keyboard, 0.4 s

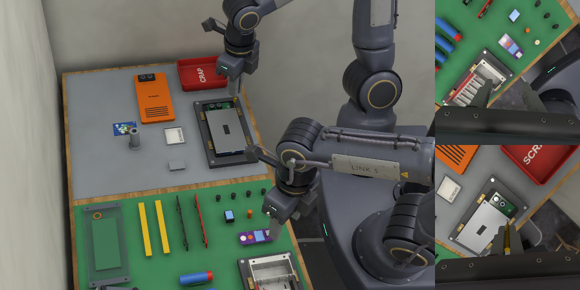R 85 976 1055, 0 100 0, 55 0 83, 7. L 168 948 658, 0 100 0, 64 0 77, 54. Base. Camera 1069, 3 74 67, 100 -4 0

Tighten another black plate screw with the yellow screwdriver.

R> a1 s1 q51 x3
